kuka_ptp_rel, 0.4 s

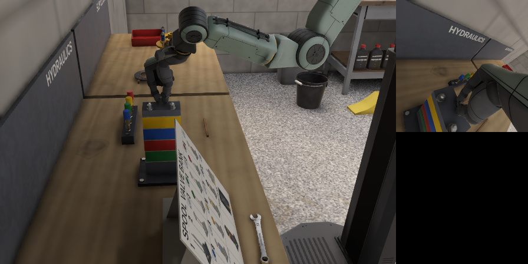R joints -13 25 87 -33 -94 59, 695 31 257, 1 0 -100, 59 -81 0, 0, tips 14 42 147, 23 65 150, 8 53 79, -13 50 71. Torso joints 833. Base. Camera 679 1059 733, -8 -86 -50, -100 9 1

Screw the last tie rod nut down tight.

PTP_REL {A1 -1.51, A2 4.38, A3 -7.43, A4 -3.90, A5 -6.71, A6 14.60}
SET_middle({middle_x 0.0, middle_y 1.0, middle_z -1.6})
SET_ring({ring_x 0.0, ring_y 0.8, ring_z -1.5})
